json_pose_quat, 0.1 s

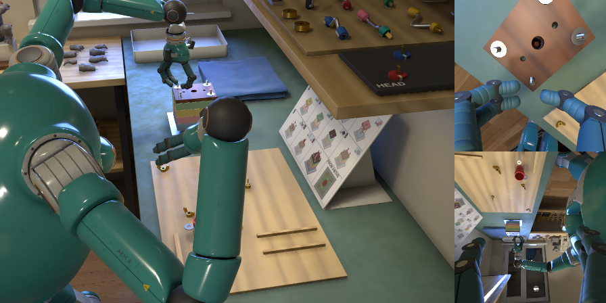R 302 -243 332, 8 76 -64, -100 10 -1, 126, tips 0 -75 146, 12 74 147, -12 74 147. L 492 400 155, 0 0 -100, 47 -88 0, 25, tips 0 21 130, 12 -21 131, -12 -20 131. Base. Camera -23 -1096 877, 35 78 -52, 91 -42 0
{"right": {"position": [0.302, -0.243, 0.332], "rotation": [0.315, -0.610, 0.670, 0.282], "gripper": 0.126, "thumb": [0.000, -0.075, 0.146], "index": [0.012, 0.074, 0.147], "middle": [-0.012, 0.074, 0.147]}, "left": {"position": [0.492, 0.400, 0.155], "rotation": [0.001, -0.970, -0.245, 0.000], "gripper": 0.025, "thumb": [0.000, 0.021, 0.130], "index": [0.012, -0.021, 0.131], "middle": [-0.012, -0.020, 0.131]}, "base": [0.000, 0.000, 0.000]}

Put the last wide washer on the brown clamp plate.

{"left": {"position": [0.476, 0.350, 0.148], "rotation": [-0.001, -0.990, -0.138, 0.004], "gripper": 0.024, "thumb": [0.000, 0.021, 0.129], "index": [0.012, -0.021, 0.130]}}
